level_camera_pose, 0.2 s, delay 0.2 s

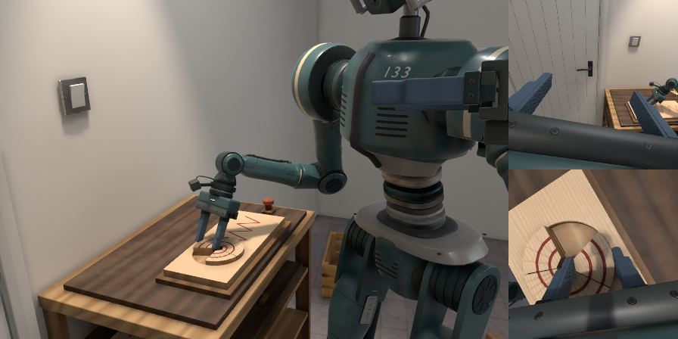R -138 523 1033, -30 90 -33, -75 0 66, 52. L 139 71 437, -89 7 45, 45 21 87, 110. Base. Camera 591, -1 31 95, 100 3 0
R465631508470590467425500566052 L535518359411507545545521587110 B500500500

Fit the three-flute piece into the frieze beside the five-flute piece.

R465631508471590467425500566067
